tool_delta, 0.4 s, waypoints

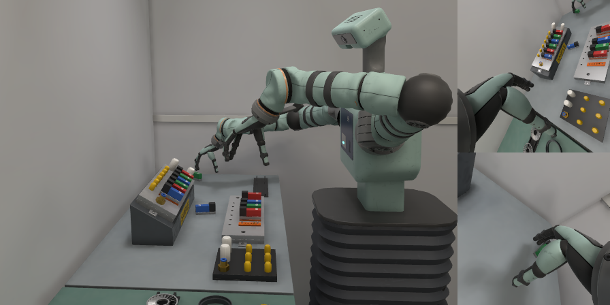R -93 478 1773, 1 100 -1, -89 1 46, 80, tips 12 -7 104, 17 86 105, 3 86 105. L 43 251 1023, 0 100 0, 84 0 -54, 81, tips 13 10 103, 18 -89 104, 3 -90 105. Base. Camera 549, 0 22 97, 100 0 0

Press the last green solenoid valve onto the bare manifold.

R444591510499500532500t500499500i500500500m500500500 L500500500 B500500500
